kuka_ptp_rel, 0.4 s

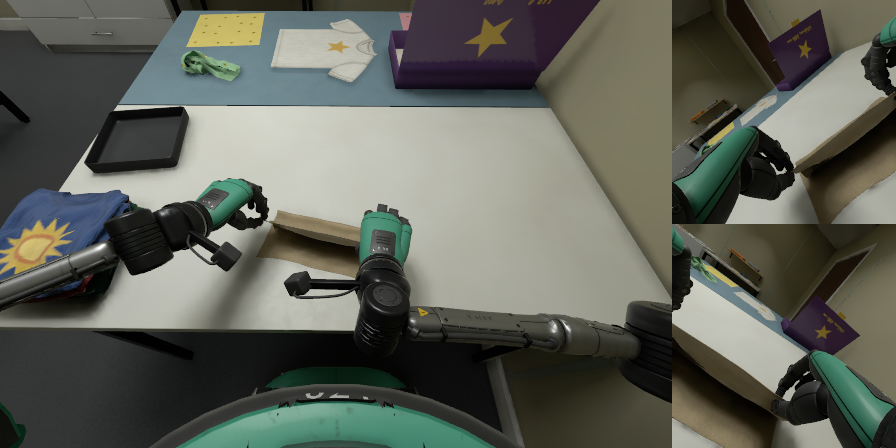R joints 36 38 -82 132 -27 -99 89, 378 -61 847, 41 -5 -91, 89 -17 42, 13, tips 16 33 126, 20 45 119, 4 77 126, -13 76 122, -27 78 109. L joints 17 69 -44 133 12 -38 58, 425 146 848, 26 -20 -95, -89 34 -31, 2, tips 16 -40 124, 21 -52 123, 4 -62 125, -13 -63 122, -27 -65 109. Torso joints 258. Base. Head 0 51. Camera 121 0 1298, 54 0 -84, 0 -100 0

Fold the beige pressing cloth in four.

R: PTP_REL {A1 -1.71, A2 -0.62, A3 -3.94, A4 -1.50, A5 -7.00, A6 -0.38, A7 1.92}
R: GRIP(0.0)
L: PTP_REL {A1 -6.68, A2 1.06, A3 2.11, A4 0.29, A5 -9.38, A6 3.46, A7 6.01}
L: GRIP(0.0)
